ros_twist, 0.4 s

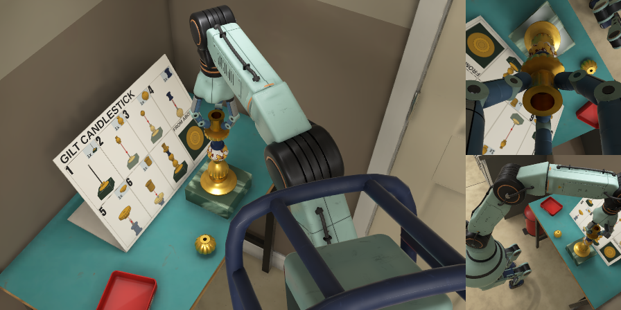R 427 -299 279, -1 1 -100, -34 94 1, 29, tips 0 -23 146, 19 11 146, -19 11 146. Base. Camera 1 430 1144, 30 -57 -76, -89 -47 0

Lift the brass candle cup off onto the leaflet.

twist: {linear: {x: -0.001, y: -0.001, z: 0.009}, angular: {x: 0.00, y: 0.00, z: 0.54}}
gripper: {position: 0.014}
thumb: {thumb_x: 0.000, thumb_y: 0.000, thumb_z: 0.000}
index: {index_x: 0.000, index_y: 0.000, index_z: 0.000}
middle: {middle_x: 0.000, middle_y: 0.000, middle_z: 0.000}
cmd_vel: {linear: {x: 0.000, y: 0.000}, angular: {z: 0.000}}
